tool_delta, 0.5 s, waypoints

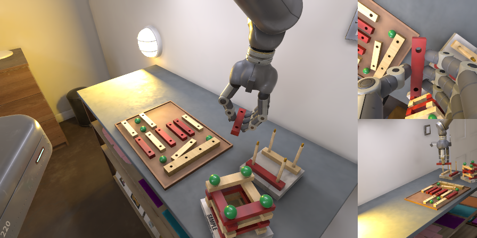R 157 364 480, -11 99 5, 91 12 -39, 17, tips 0 -21 176, 30 19 178, 0 19 178, -30 19 178. Base. Camera 531, -4 60 80, 100 6 0

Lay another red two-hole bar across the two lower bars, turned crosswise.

R444682483507510558485t500512496i500494498m500493498r500493498 B500500500
